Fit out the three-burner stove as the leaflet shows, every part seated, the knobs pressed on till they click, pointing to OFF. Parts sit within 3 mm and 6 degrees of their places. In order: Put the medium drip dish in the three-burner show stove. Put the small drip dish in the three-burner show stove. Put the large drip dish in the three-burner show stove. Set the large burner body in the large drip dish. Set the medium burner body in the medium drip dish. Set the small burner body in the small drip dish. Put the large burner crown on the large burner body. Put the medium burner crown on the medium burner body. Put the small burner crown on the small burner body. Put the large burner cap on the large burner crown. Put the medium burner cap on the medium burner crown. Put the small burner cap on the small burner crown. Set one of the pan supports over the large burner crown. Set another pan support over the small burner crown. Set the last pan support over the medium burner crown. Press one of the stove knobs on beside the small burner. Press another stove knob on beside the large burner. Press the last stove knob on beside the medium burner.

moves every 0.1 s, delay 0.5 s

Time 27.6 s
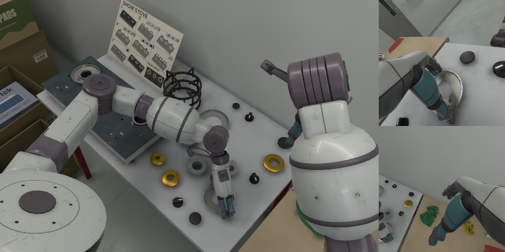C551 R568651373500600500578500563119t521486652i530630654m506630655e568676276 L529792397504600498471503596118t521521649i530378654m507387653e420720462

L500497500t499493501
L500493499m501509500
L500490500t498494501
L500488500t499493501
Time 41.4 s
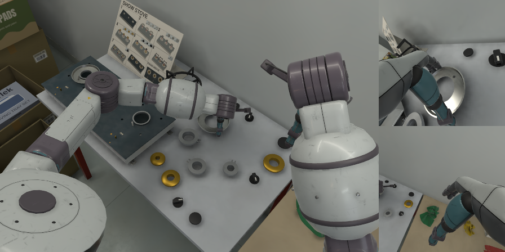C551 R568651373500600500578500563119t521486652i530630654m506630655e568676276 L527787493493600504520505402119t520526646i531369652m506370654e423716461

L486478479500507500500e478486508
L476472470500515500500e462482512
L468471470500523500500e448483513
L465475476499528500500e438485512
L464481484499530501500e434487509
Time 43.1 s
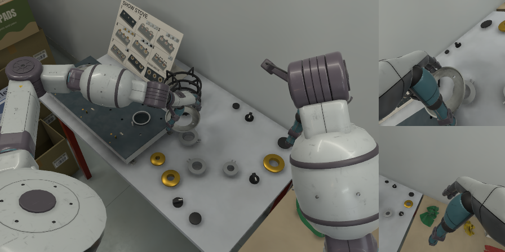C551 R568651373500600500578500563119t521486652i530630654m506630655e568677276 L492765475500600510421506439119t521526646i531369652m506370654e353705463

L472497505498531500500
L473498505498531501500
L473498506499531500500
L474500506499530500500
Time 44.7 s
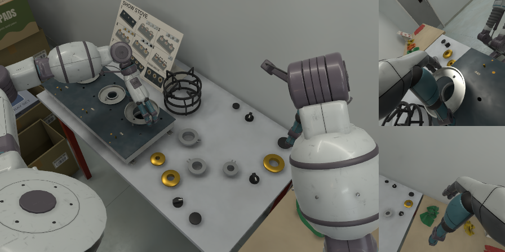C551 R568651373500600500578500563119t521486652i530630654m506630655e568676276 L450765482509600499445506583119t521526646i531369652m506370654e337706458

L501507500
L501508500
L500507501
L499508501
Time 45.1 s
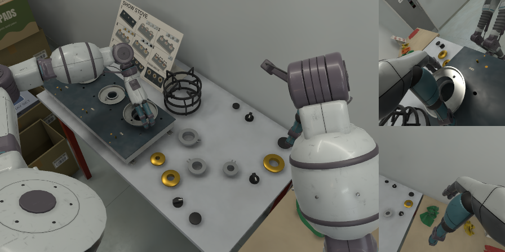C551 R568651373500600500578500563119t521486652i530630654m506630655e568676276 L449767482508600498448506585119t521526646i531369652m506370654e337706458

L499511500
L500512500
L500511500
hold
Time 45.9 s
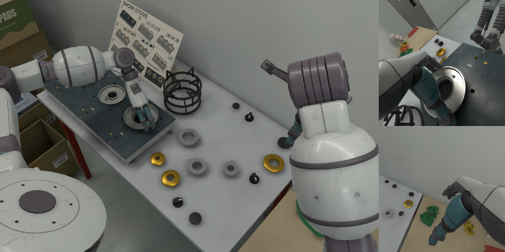C551 R568651373500600500578500563119t521486652i530630654m506630655e568676276 L449774482507600498447505585119t521526646i531369652m506370654e338708458

Lt499500500i500501500m500501500
L500501500t500501500i500499500m500499500
Lt500500499i500499499
Lt500500499i500499499m500499500
L500499500t500501499i500499499m500499500
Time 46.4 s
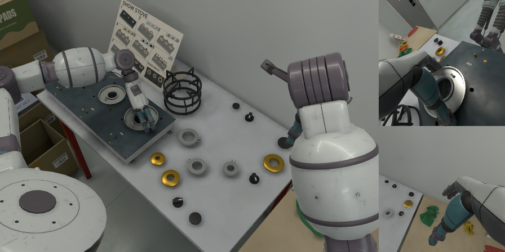C551 R568651373500600500578500563119t521486652i530630654m506630655e568676276 L449775482507600498447505585119t521526646i531369652m506370654e338708458

L500493500t502505497i500494497m500494498
L500485500t501507495i499490494m500488493
L500481500t498507495i499487492m500489492
L500482499t499503497i499490493m500489491
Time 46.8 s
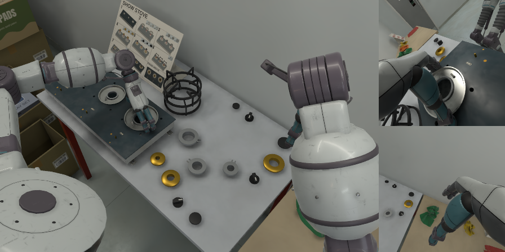C551 R568651373500600500578500563119t521486652i530630654m506630655e568676276 L449775482507600498447505585119t521528645i532368651m506369654e338708458

L500489500t500499500
hold
Lt500497501
Lt500499501
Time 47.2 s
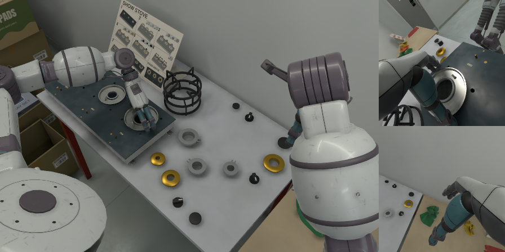C551 R568651373500600500578500563119t521486652i530630654m506630655e568676276 L449771482508600499447505585119t522534641i531360647m506360649e337707458

L501499499t501499501i499500501m500501502
L503495499500496500500t501496502i499504503m500505504
L507491498500492500500t501492504i500507506m500508506
L513491497500484501500t500490506i500510507m500510507e492493497
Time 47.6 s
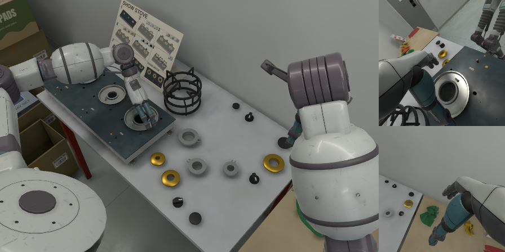C551 R568651373500600500578500563119t521486652i530630654m506630655e568676276 L449768482507600498447505585119t521534640i530352641m506352642e337707458

L518492495500477501500t500491506i500511507m500511507
L522494494500471500500t500494504i500512507m500511506
L524496493500469500500t500496502i500511505m500511503
L524498493500469500500t500495503i500511504m500511502
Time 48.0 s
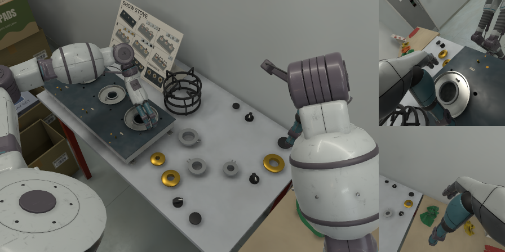C551 R568651373500600500578500563119t521486652i530630654m506630655e568676276 L450767482507600499444505583119t521531642i530354643m506354645e337707458

L524499493501469500500t500493504i500506502m500503501
L525500493501469499500t500491503i500501499m500503500
L525501493500469499500m500503500
L525502493500469499500t500497501i500498499
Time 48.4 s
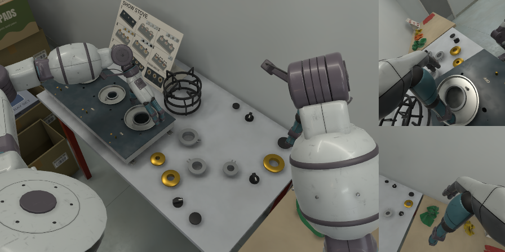C551 R568651373500600500578500563119t521486652i530630654m506630655e568676276 L458764480506600501420504560119t521521648i530367652m506368653e333705456

L525504493500468499500t500496501i500496498
L525505493501468499500t500495501i500495498e515496507
L525505493501469500500t500497501i500493498
L526505493501469500500t500496501i500494499m500502500
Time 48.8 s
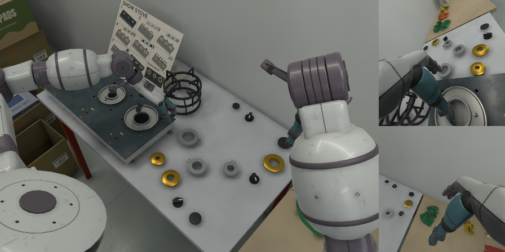C551 R568651373500600500578500563119t521486652i530630654m506630655e568676276 L468763478503600503402503519114t521512652i530380656m506375654e333705456

L525508493500469500500t500500499i501492498m500501500
L525510494500469500500t500500499i501498498
L525511494501469500500m500499500
L525513494501468500500i500503500e548501513
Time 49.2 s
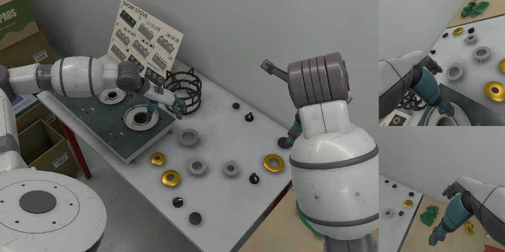C551 R568651373500600500578500563119t521486652i530630654m506630655e568676276 L478765475502600503403502475106t521506654i529382657m506378655e339704459

L525516494501469500500i500501500e554503511
L523521494501471500500e552505509
L521525495501474500500
L513526496500482501500
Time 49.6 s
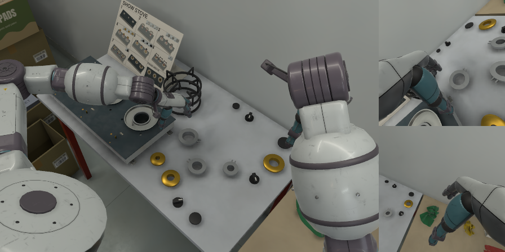C551 R568651373500600500578500563119t521486652i530630654m506630655e568676276 L488768472500600501423501436107t521506653i530377655m506379655e354705464

L508521498500490501500
L502512499
hold
L500500500
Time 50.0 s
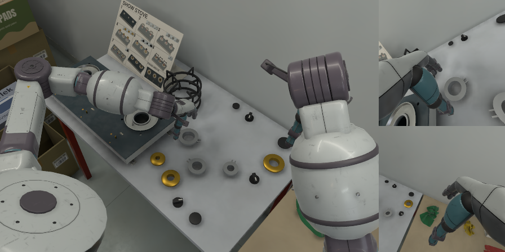C551 R568651373500600500578500563119t521486652i530630654m506630655e568676276 L497775470501600501456501410107t521506653i530379655m506378655e374707467

hold
hold
hold
L500508499501500499500t500495500i500503500m500503500
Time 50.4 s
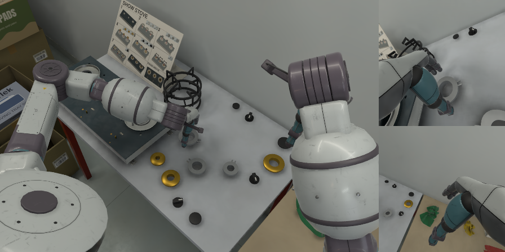C551 R568651373500600500578500563119t521486652i530630654m506630655e567676276 L500782469500600501469501405108t521506653i530379655m506378655e380710468

L500516499t500494500i500504500m500505500
L500519499t500494500i500504500m500505500
L500515500t500494500i500504500m500505500e500503500
L500508500t500494500i500504500m500505500
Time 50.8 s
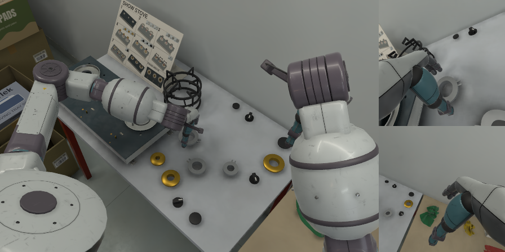C551 R568651373500600500578500563119t521486652i530630654m506630655e568676276 L500782469500600501468501405108t521506653i530379655m506378655e380710468

Lt500494500i500504500m500505500
Lt500495500i500504500m500505500
Lt500495500i500504500m500505500
Lt500499500i500504500m500505500
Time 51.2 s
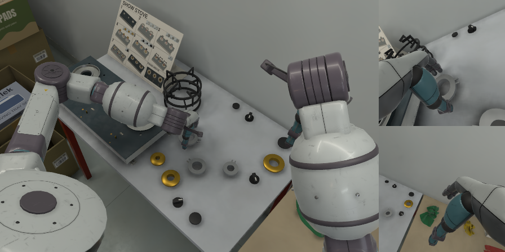C551 R568651373500600500578500563119t521486652i530630654m506630655e567676276 L500788469500600502468502405096t521500653i530383655m506383655e380712468

Lt500501500i500504500m500505500
Li500504500m500499500
Li500504500m500499500
Lt500499500i500499500m500501500
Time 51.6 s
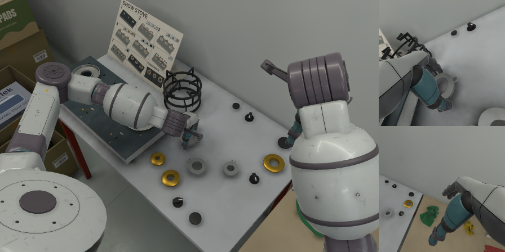C551 R568651373500600500578500563119t521486652i530630654m506630655e568676276 L500789469500600502468502405084t521493653i530388655m506389655e381712468

Lt500492501i500503500m500504500
Lt501484500i500508500m500506499
Lt501480499i500512499m500507499
L500498500i500511500
L500496500t500481499i499512500m500508499
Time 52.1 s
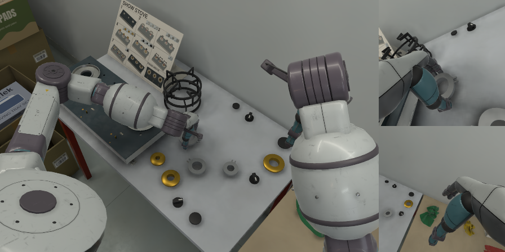C551 R568651373500600500578500563119t521486652i530630654m506630655e568676276 L500789469500600502469502405082t521494653i530392655m506392655e381712468

L500491500
L500487500t500482499
L500484500
L500483500
L500488500
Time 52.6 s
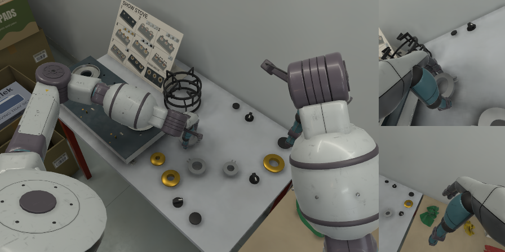C551 R568651373500600500578500563119t521486652i530630654m506630655e568676276 L500789469500600502469502405078t522491653i530393655m506393654e380712468

hold
hold
hold
L499492500500501500500
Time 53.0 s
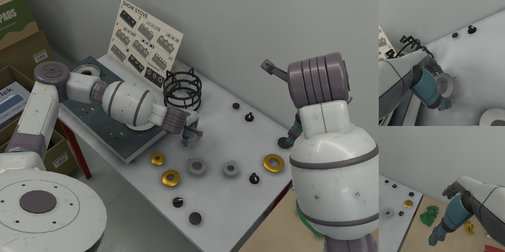C551 R568651373500600500578500563119t521486652i530630654m506630655e568676276 L500784469501600502469502405078t522491653i530394655m505393654e380710468

L497483501500503500500e492491500
L490475503500511500500e474487499
L481473505500520500500e456486496
L474475506499526500500
L472479507499529499500
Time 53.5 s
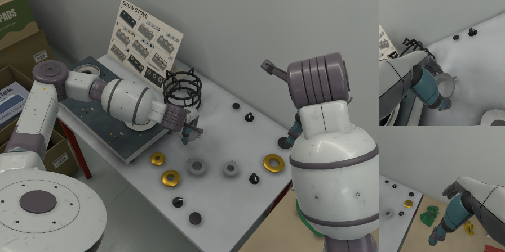C551 R568651373500600500578500563119t521486652i530630654m506630655e568676276 L500782469500600502468502405078t522491653i530394655m505393654e379710468

L471484508499530499500
L472487509500530499500
L472489508499530500500
L472491508499529500500
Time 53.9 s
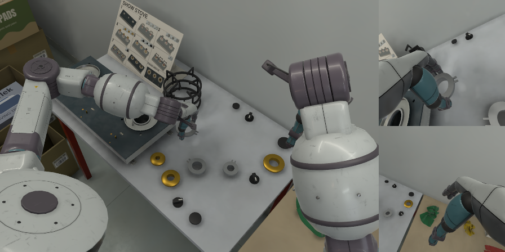C551 R569651373500600500578500563119t521486652i530630654m506630655e568676276 L495772470501600502451502413078t522491653i530394655m505393654e365705466

L472492508499529499500
L472494508499530499500
L472495508499530500500
L472496509499529500500
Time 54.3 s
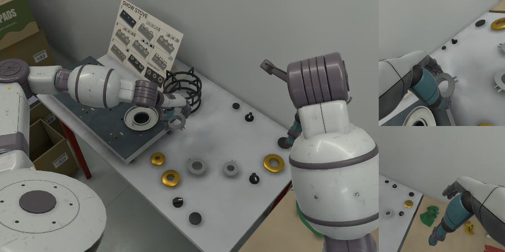C551 R568651373500600500578500563119t521486652i530630654m506630655e568676276 L484766473501600502419502441078t522491653i530394655m505393654e344705461

L473497509499529500500
L472498509499530500500e493498497
L473500508499530501500e497497499
L473502507499529501500
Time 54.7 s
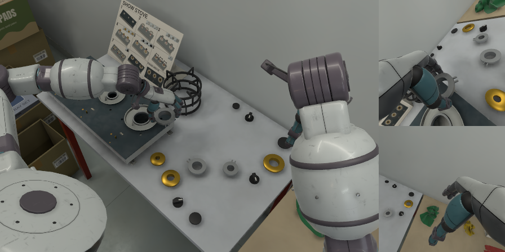C551 R568651373500600500578500563119t521486652i530630654m506630655e568676276 L472763476502600502402503480078t522491653i530394655m505393654e332705455

L474506507498528501500
L476508507498526501500
L482511506499520501500
L489513503500512501500
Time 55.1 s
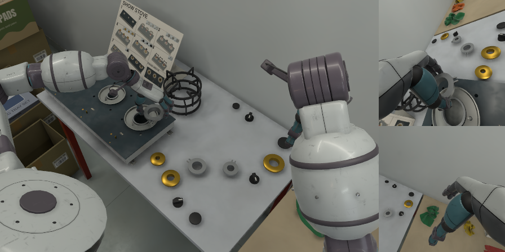C551 R568651373500600500578500563119t521486652i530630654m506630655e568676276 L461762480503600501402503521078t522491653i530394655m505393654e328705453

L495509501500506501500t499482499m501507499
L499503500
hold
hold
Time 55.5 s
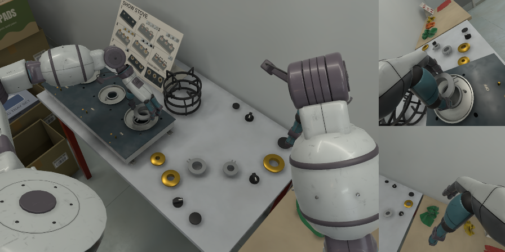C551 R568651373500600500578500563119t521486652i530630654m506630655e568676276 L451765482503600499417503556078t522491653i530394655m505393654e329705454

L499501500499499502500
L499503500
L499504500
L500505500
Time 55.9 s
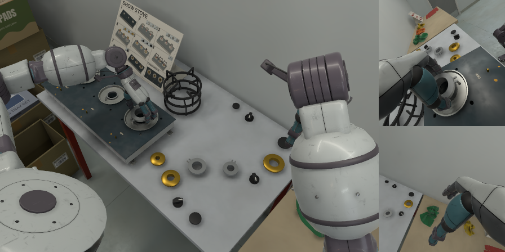C551 R568651373500600500578500563119t521486652i530630654m506630655e568676276 L449768483503600499422503562078t521491653i530394655m506393654e330706455

L500506500
L500508500
L500508500
L500507500
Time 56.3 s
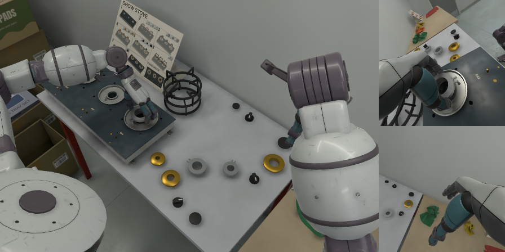C551 R568651373500600500578500563119t521486652i530630654m506630655e568676276 L449769483501600498421502562078t520491653i530394655m506393654e331706455

L500504500
Lt501482499
hold
hold
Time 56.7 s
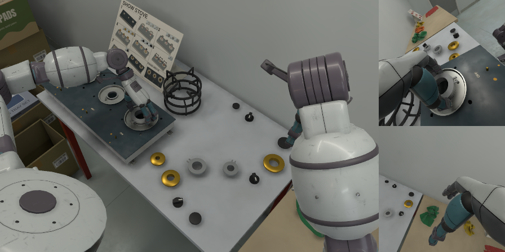C551 R568651373500600500578500563119t521486652i530630654m506630655e568676276 L449772483501600498421502562078t520491653i530394655m506393654e331707455

L500501500t501491500i500506500m500504500
Lt500499500i500500501m500500501
Lt500501500i500499500m500499500
L500500500
L500494500t500501500i500499500m500499500
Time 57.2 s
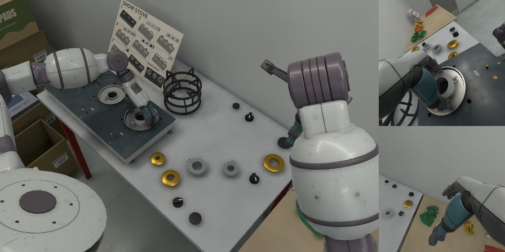C551 R568651373500600500578500563119t521486652i530630654m506630655e568676276 L449773483501600498421502562078t520491653i530394655m506393654e331707455

L501486499i500499500m500499500
L507478494500503500500t500505500i500495500m500495500
L515475486500506500500t500507500i500493500m500493500
L530479475500510500500t500505500e525493512
L543487464500515500500t501502500e537493516
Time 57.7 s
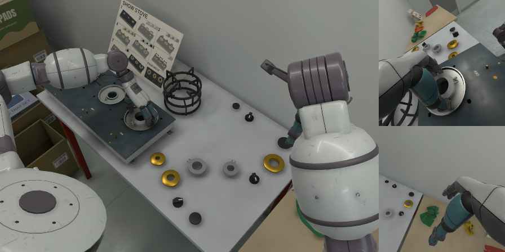C551 R568651373500600500578500563119t521486652i530630654m506630655e568676276 L449773483501600498421502561081t521493653i530392655m506391655e331707455

L550494458500518500500e546496518
L551500457500518500500e552498518
L550504457500517500500i500500499e555499516
L549506457500517500500e558501514
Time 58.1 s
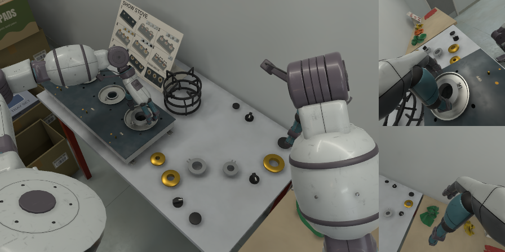C551 R568651373500600500578500563119t521486652i530630654m506630655e568676276 L453764479501600499425502566093t521499653i530386655m505386655e335705457

L549508458500518500500e560503511
L549514458500518499500e561505508
L548519459499517499500e561508505
L544526461499515499500e559510501
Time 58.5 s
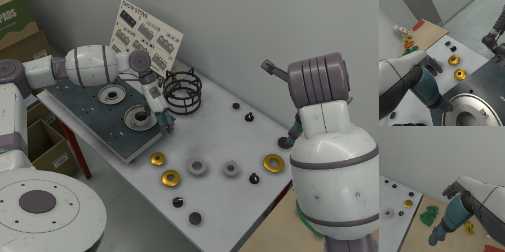C551 R568652373500600500578500563119t521486652i530630654m506630655e568676276 L473763462500600499443501582095t521500653i530385655m505384655e356704464

L535529470500512499500e548512499
L526527479501509499500e534510498
L512528487500505500500e522514498
L506519494500502499500e508508499
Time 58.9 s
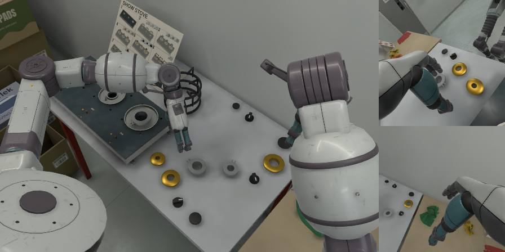C551 R568651373500600500578500563119t521486652i530630654m506630655e567676276 L493767445500600499466501594095t522500653i530385654m505384655e381706468

L501512499
L500505500
hold
hold
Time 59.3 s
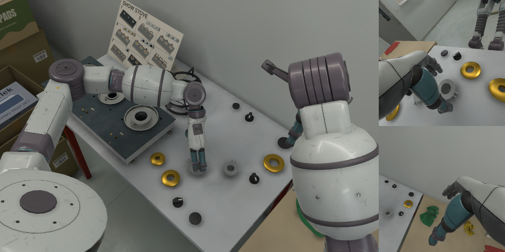C551 R568652373500600500578500563119t521486652i530630654m506630655e568676276 L506779433500600499481501598095t522500653i530385654m505384655e397711467

L500508499500501500500t500498500i500503500m500502500
L500515499t500494500i500507500m500505500
L500518500
L500513500t500495500i500507500m500505500
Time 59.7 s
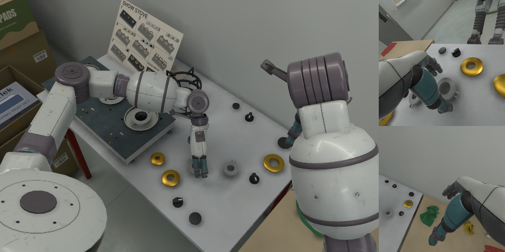C551 R568651373500600500578500563119t521486652i530630654m506630655e567676276 L507783433501600499482501598095t522500653i530385654m505384655e398712467

L500508500t500495500i500506500m500505500
Lt500495500i500506500m500505500
L500500500t500495500i500506500m500505500
Lt500495500i500506500m500505500
